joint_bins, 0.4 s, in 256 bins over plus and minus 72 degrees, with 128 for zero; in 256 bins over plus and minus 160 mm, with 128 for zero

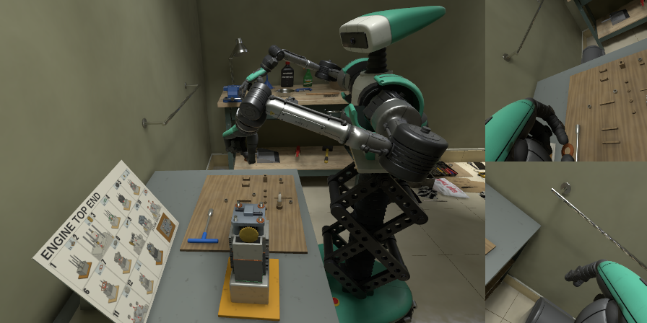R joints 92 68 -67 113 76 -78 35, 508 -245 321, 0 1 -100, 98 17 1, 96, tips 15 -13 123, 23 104 125, 6 106 125, -10 40 66, -22 39 59. L joints 130 93 -109 100 119 -81 -44, 414 402 301, -1 -2 -100, -58 82 -1, 5, tips 17 -32 107, 19 -60 108, 7 -45 62, -10 -43 56, -22 -42 51. Torso joints 279. Base. Camera 265 1081 646, 21 -87 -44, -98 -21 -4

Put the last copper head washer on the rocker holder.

128 128 128 128 128 128 128 255 128 128 128 128 128 128 128 128 128 128 128 128 128 128 128 123 128 133 101 126 121 116 0 128 128 128 128 128 128 128 128 128 128 128 128 128 128 128 128 128 128 128
